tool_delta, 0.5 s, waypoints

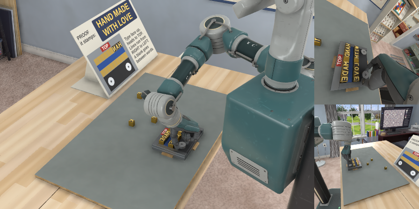R 77 836 959, -4 100 -2, 83 4 56, 11, tips 13 28 124, 15 65 125, 7 44 71, -10 40 63, -21 39 57. Camera 885, 0 58 82, 100 0 0

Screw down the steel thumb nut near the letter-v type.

R500500500500496370501t502502500i500499500m499500503r500500503l500500503
